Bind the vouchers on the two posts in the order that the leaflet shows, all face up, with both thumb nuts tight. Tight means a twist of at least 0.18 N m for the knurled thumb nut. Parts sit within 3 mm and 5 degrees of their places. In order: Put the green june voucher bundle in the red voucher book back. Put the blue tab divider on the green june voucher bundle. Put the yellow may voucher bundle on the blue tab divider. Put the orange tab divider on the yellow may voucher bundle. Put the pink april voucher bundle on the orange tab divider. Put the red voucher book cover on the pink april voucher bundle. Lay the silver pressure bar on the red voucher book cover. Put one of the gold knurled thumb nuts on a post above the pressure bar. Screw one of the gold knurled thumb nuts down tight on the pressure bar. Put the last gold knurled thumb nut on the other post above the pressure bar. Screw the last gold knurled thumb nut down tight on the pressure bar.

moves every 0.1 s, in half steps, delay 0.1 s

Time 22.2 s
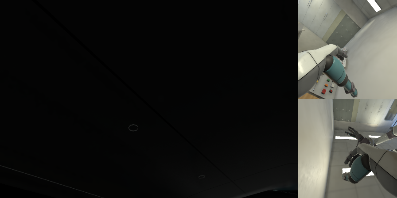C533 R553536424476412540430488430033t522532654i533585655m509585654e647671376 L443524359433528569572500569119t521514652i534371654m509370654e473469243

R559566584437492519500
R557576578439494518500
R556584574441494518500
R552592567442492515500
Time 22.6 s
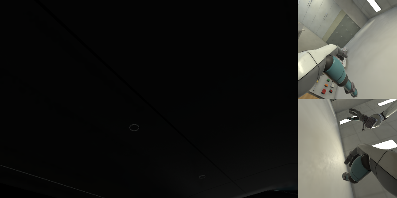C533 R566553443481436575437449441033t522532654i533585655m509585654e650679359 L443524359433528569572500569119t521514652i534371654m509370654e473469243

R551598559444492514500
R551604551446494514500
R549608541446494514500
R546610531447494511500
